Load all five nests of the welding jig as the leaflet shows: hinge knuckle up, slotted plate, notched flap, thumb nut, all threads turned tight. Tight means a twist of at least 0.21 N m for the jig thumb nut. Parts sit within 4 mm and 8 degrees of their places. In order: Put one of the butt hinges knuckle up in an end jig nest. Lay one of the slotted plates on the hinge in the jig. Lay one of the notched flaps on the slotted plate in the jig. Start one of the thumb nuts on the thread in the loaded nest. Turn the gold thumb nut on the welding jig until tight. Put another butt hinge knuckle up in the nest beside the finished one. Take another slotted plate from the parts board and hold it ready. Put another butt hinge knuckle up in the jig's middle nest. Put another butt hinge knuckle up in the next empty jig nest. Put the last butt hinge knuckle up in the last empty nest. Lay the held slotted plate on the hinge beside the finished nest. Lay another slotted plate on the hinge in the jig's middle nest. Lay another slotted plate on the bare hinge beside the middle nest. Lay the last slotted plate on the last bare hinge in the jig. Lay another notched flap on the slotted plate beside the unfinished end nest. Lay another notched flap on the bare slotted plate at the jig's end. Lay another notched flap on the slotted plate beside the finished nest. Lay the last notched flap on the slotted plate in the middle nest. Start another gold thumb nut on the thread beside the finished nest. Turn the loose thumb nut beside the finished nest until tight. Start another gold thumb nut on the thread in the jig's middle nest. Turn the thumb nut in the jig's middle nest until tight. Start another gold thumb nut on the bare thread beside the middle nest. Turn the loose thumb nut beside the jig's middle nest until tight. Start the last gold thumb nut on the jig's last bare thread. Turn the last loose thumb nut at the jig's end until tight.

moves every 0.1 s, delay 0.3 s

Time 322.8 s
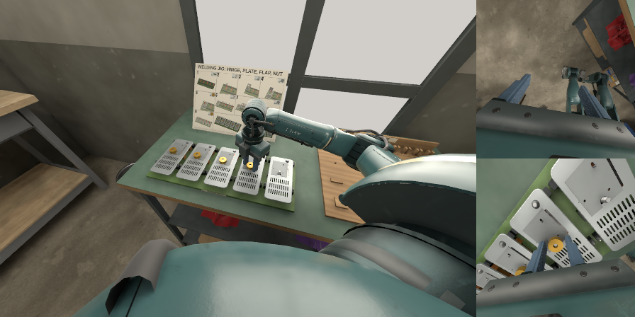C546 R513613347502600500582499443036e581571323 L395573258500600500593500538094e372532187 E475546

R500500500500440500500
R500499500500440500500
R500500500500441500500
R500500500500441500500
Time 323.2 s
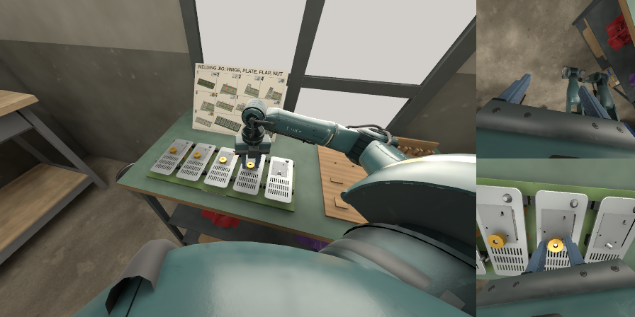C546 R513613347502600500597499525036e582568324 L395573258500600500593500538094e372532187 E475546

R500500500500441500500
R500500500500440500500
R500500500500440500500
R500500500500441500500
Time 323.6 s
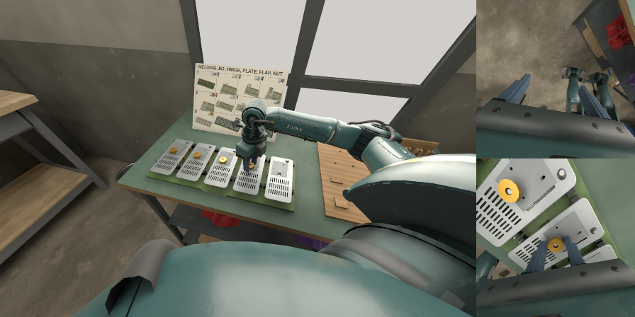C546 R513613347502600500545499589036e582565324 L395573258500600500593500538094e372532187 E475546

R500500500500441500500
R500500500500441500500
R500500500500441500500
R500500500500441500500
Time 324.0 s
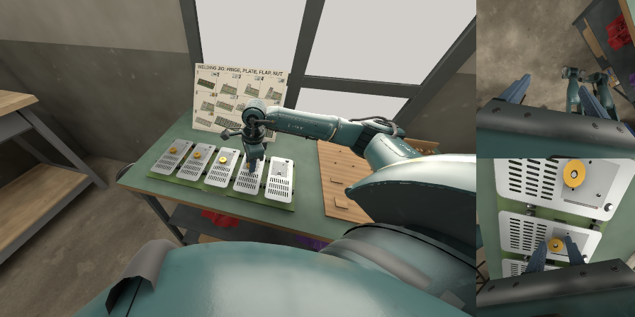C546 R513613347501600500462500592036e583563325 L395573258500600500593500538094e372532187 E475546

R500500500500440499500
R500500500500440499500
R500500500500441500500
R500500500500454500500
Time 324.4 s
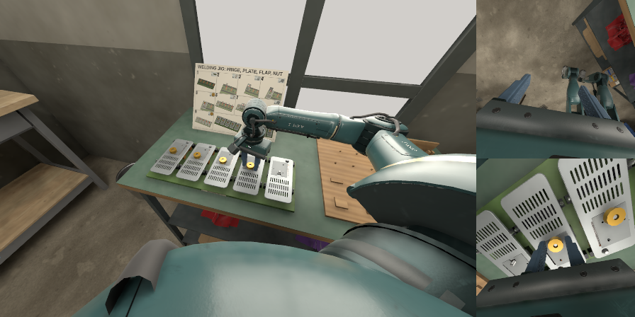C546 R513613347501600500405501532036e583561325 L395573258500600500593500538094e372532187 E475546

R500500500500476500500
hold
R500500500
hold
